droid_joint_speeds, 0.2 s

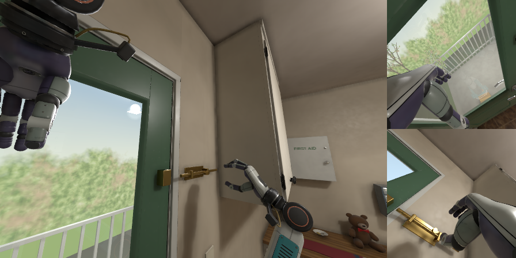R joints 39 31 75 117 82 -78 -31, 301 -569 1601, 100 0 0, 0 -1 100, 50, tips 15 15 122, 21 80 123, 4 80 123, -13 80 120, -28 82 106. L joints 149 11 -90 80 -69 98 -110, 375 -70 1694, 0 0 -100, -100 0 0, 93, tips 15 10 122, 21 -103 119, 4 -105 123, -13 -106 119, -28 -102 98. Torso joints 673. Camera 78 -66 1674, 60 -77 20, -79 -62 0

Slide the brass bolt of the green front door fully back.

[0.00, 0.00, 0.00, -0.01, -0.01, 0.01, -0.01, 0.46, 0.000, 0.000, 0.000, 0.000, 0.000, 0.000, 0.000, 0.000, 0.000, 0.000, 0.000, 0.000, 0.000, 0.000, 0.000, -0.02, -0.01, 0.00, -0.03, -0.01, -0.01, -0.03, 0.00, 0.000, 0.000, 0.000, 0.000, 0.000, 0.000, 0.000, 0.000, 0.000, 0.000, 0.000, 0.000, 0.000, 0.000, 0.000, 0.000]
